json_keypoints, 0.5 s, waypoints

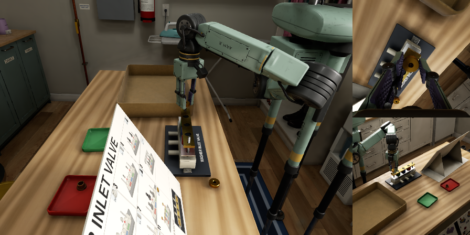R 573 139 1022, 0 0 -100, -86 -52 0, 27. Base. Camera 638 844 1383, -4 -85 -52, -100 2 4
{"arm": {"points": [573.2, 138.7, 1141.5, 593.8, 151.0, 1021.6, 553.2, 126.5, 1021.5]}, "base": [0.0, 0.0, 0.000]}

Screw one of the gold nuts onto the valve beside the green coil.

{"arm": {"points": [573.2, 138.6, 1131.2, 591.4, 149.6, 1011.3, 555.6, 127.9, 1011.1]}}
